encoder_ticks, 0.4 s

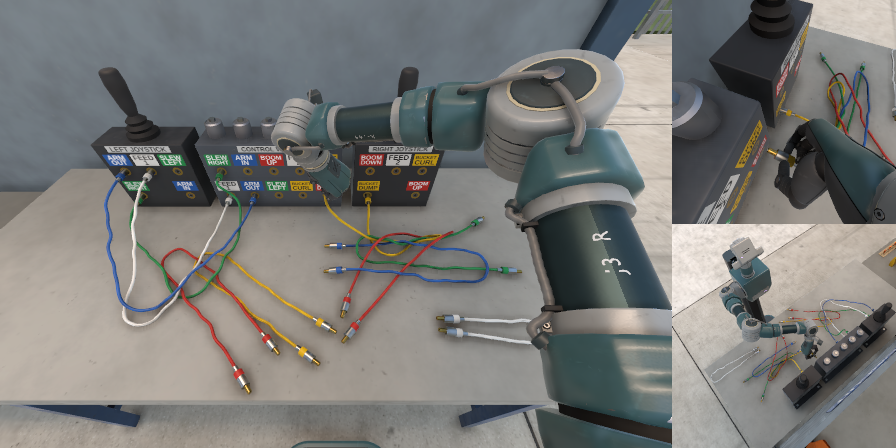R joints 108 10 -115 81 -94 81 -8, 637 30 114, 42 34 -84, 1 -93 -38, 1, tips 17 38 105, 18 62 107, 6 46 63, -10 43 55, -22 42 51. Torso joints 661. Base. Head 0 47. Camera 134 -2 522, 68 0 -73, 0 -100 0
3279,2159,744,2965,981,2964,1953,1,17,38,105,18,62,107,6,46,63,-10,43,55,-22,42,51,661,0,0,2048,2048,2583

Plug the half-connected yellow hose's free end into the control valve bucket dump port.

3266,2141,751,2901,995,2967,1903,0,19,52,96,21,47,98,6,46,62,-11,44,54,-22,42,50,661,0,0,2048,2048,2583
